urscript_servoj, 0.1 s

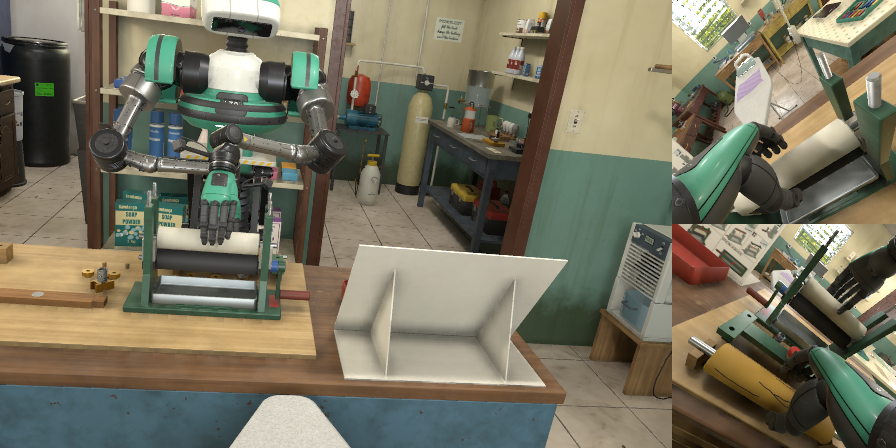R joints 40 24 -90 114 -6 -89 90, 338 36 61, 15 1 -99, 99 2 15, 58, tips 15 10 124, 21 84 126, 4 84 125, -13 84 122, -27 86 109. L joints 57 13 -61 80 24 -80 55, 574 -5 184, 0 -1 -100, -100 0 0, 61, tips 15 -9 124, 21 -85 125, 4 -85 125, -13 -85 122, -27 -87 109. Torso joints 428. Base. Camera 1789 88 630, -94 14 -31, 11 99 12
servoj([0.6902, 0.4135, -1.5694, 1.9951, -0.1128, -1.5609, 1.5625]) # right
rq_move(100) # right
set_thumb([0.015, 0.010, 0.124]) # right
set_index([0.021, 0.084, 0.126]) # right
set_middle([0.004, 0.084, 0.125]) # right
set_ring([-0.013, 0.084, 0.122]) # right
set_little([-0.027, 0.086, 0.109]) # right
servoj([0.9971, 0.2306, -1.0577, 1.4026, 0.4242, -1.3883, 0.9526]) # left
rq_move(94) # left
set_thumb([0.015, -0.009, 0.124]) # left
set_index([0.021, -0.085, 0.125]) # left
set_middle([0.004, -0.085, 0.125]) # left
set_ring([-0.013, -0.085, 0.122]) # left
set_little([-0.027, -0.087, 0.109]) # left
set_torso([0.428])
set_base([0.000, 0.000, 0.0000])

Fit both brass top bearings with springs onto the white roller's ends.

servoj([0.7441, 0.4470, -1.5286, 2.1003, -0.0338, -1.6269, 1.5281]) # right
rq_move(111) # right
set_thumb([0.015, 0.013, 0.124]) # right
set_index([0.021, 0.081, 0.126]) # right
set_middle([0.004, 0.081, 0.125]) # right
set_ring([-0.012, 0.081, 0.122]) # right
set_little([-0.027, 0.084, 0.109]) # right
servoj([1.0496, 0.2570, -1.0398, 1.4768, 0.4836, -1.4653, 0.9373]) # left
rq_move(105) # left
set_thumb([0.015, -0.012, 0.124]) # left
set_index([0.021, -0.082, 0.125]) # left
set_middle([0.004, -0.082, 0.125]) # left
set_ring([-0.013, -0.083, 0.122]) # left
set_little([-0.027, -0.085, 0.109]) # left
set_torso([0.427])
set_base([0.000, 0.000, -0.0002])
